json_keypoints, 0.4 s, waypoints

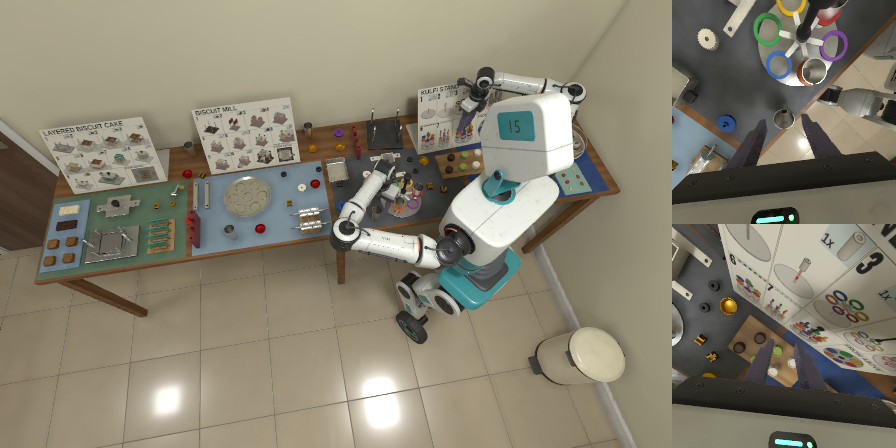R 420 -380 963, 0 0 -100, 1 -100 0, 38. L 388 169 911, 0 0 -100, -94 -33 0, 64. Base. Camera -60 744 2175, 35 -28 -89, -65 -76 -2
{"right": {"points": [420.3, -380.2, 1082.8, 420.1, -351.0, 962.8, 420.6, -409.3, 962.8]}, "left": {"points": [388.2, 168.9, 1030.7, 347.8, 155.2, 910.8, 427.6, 183.0, 910.6]}, "base": [0.0, 0.0, 0.000]}

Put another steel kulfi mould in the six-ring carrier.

{"right": {"points": [420.5, -380.1, 1082.7, 420.2, -351.0, 962.7, 420.8, -409.2, 962.7]}, "left": {"points": [388.2, 168.4, 997.7, 347.9, 154.5, 877.9, 427.7, 182.4, 877.6]}, "base": [0.0, 0.0, -0.001]}
